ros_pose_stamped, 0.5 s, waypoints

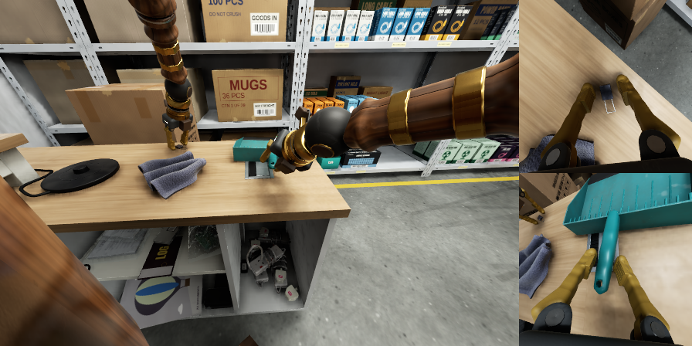R 469 299 52, 31 73 -61, 46 -68 -57, 29. L 401 695 18, -7 40 -91, 99 16 0, 36. Camera 152 59 268, 63 57 -54, 66 -75 -1
right_pose: {position: {x: 0.4690, y: 0.2985, z: 0.0519}, orientation: {x: -0.883, y: -0.162, z: -0.244, w: 0.367}}
right_gripper: {position: 0.0290}
left_pose: {position: {x: 0.4015, y: 0.6947, z: 0.0182}, orientation: {x: -0.632, y: -0.747, z: -0.133, w: 0.157}}
left_gripper: {position: 0.0361}

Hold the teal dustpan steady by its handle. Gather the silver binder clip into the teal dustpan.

right_pose: {position: {x: 0.4688, y: 0.2986, z: 0.0520}, orientation: {x: -0.883, y: -0.161, z: -0.243, w: 0.368}}
right_gripper: {position: 0.0207}
left_pose: {position: {x: 0.4015, y: 0.6944, z: 0.0152}, orientation: {x: -0.632, y: -0.746, z: -0.133, w: 0.162}}
left_gripper: {position: 0.0169}
